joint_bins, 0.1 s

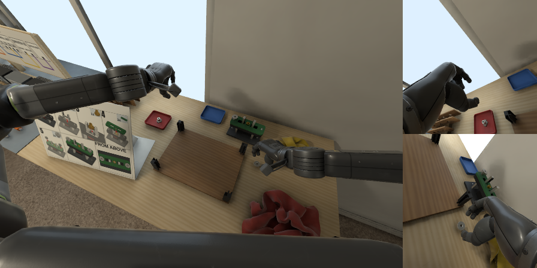R joints 84 66 -124 132 17 -49 80, 340 -218 57, 0 0 -100, 95 32 0, 37, tips 14 20 124, 24 73 125, 6 73 125, -10 40 66, -22 39 60. L joints 82 50 -86 121 31 -65 71, 515 130 252, 36 -6 -93, -91 21 -36, 26, tips 15 -18 125, 15 -75 126, 6 -43 74, -10 -40 66, -21 -39 60. Torso joints 344. Base. Head 2 55. Camera 69 2 624, 56 2 -83, 4 -100 0

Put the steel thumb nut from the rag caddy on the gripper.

124 127 128 126 124 129 130 100 128 128 128 128 128 128 128 128 128 128 128 128 128 128 128 128 128 128 128 128 128 128 69 128 128 128 128 128 128 128 128 128 128 128 128 128 128 128 128 128 128 128 128 128
